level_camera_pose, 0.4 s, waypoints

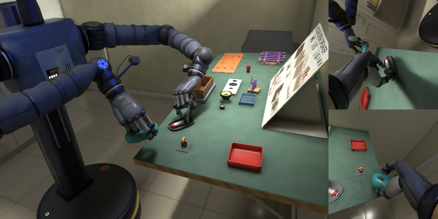R -91 400 605, 27 95 15, 49 0 -87, 49, tips 16 15 124, 25 77 125, 7 79 125, -10 43 56, -22 42 51. L 39 451 769, 8 91 -40, 86 14 49, 16, tips 15 -25 124, 15 -69 125, 6 -44 74, -10 -40 66, -21 -39 60. Camera 491, -5 49 87, 100 9 0
R477600401527595515549500413049t500500500i500500500m500500500r500500500l500500500 L510613442508591460586514549016t500500500i500500500m500500500r500500500l500500500

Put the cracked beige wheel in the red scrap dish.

R477600401527595515549500413034t504550480i497474493m498473491r500499500 L510614442508591460586513549007t500494500i500506500
